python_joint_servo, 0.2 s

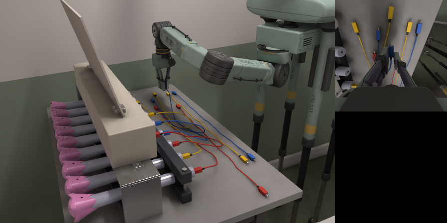R joints -13 106 75 108 -109 -98 -5, 549 -316 87, 0 -1 -100, -100 7 0, 12. Torso joints 593. Base. Camera 1235 771 600, -48 -75 -45, -83 56 -4
arm.servo_j([-0.219, 1.843, 1.313, 1.881, -1.907, -1.713, -0.079])
arm.gripper.move(0.012)
torso.move(0.593)
base.move(0.000, 0.000, 0.000)

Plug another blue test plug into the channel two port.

arm.servo_j([-0.335, 1.873, 1.276, 1.875, -1.954, -1.744, -0.134])
arm.gripper.move(0.000)
